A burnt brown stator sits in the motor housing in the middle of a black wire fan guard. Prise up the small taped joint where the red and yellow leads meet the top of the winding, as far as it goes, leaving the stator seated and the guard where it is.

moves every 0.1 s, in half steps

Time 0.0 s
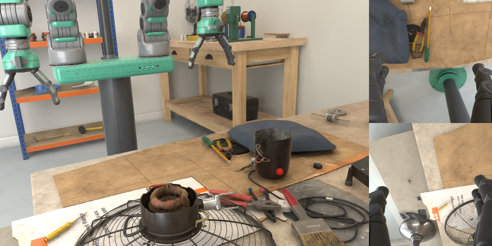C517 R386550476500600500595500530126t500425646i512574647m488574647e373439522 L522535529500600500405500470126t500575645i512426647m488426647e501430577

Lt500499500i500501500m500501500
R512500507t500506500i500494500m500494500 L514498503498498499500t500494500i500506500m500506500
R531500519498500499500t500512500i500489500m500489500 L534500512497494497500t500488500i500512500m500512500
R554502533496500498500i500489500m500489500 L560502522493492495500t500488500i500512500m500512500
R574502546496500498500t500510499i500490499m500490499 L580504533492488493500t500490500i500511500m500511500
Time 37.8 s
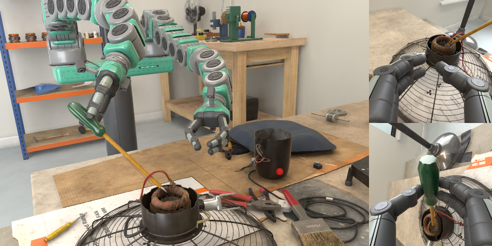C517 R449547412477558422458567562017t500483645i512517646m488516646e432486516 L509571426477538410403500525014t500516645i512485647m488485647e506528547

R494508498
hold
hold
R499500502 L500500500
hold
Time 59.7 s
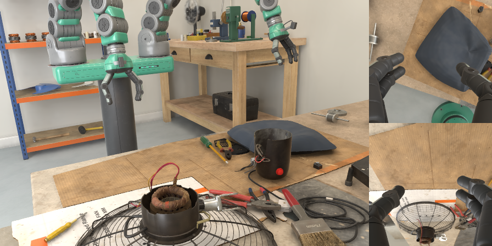C517 R446559515509598481590500543080t500451646i512548647m488548647e415436549 L601542579526593473427500431079t500549645i512452647m488452647e542433617

done
